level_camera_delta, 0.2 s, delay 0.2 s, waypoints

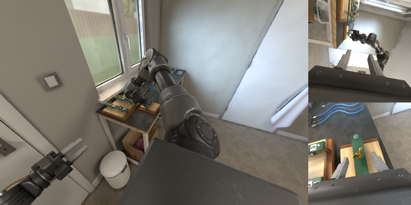R -40 515 719, 33 69 65, 89 0 -46, 64. L -318 417 259, 47 -1 88, 3 -100 -3, 48. Camera 584, 0 58 81, 100 0 0

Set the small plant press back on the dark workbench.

R482428462500500500500 L500500499
